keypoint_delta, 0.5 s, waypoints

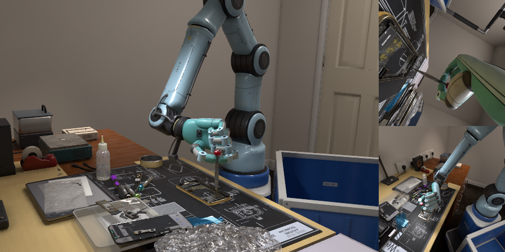R 73 253 803, 7 16 -98, 100 -1 7, 0, tips 21 45 128, 22 66 130, 8 53 75, -12 51 66, -26 49 60. Camera 361, 0 21 98, 100 -2 0

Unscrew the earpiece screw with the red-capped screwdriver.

R472500494560499506558499516t501505498i500496498m500499501r500500500l501499501
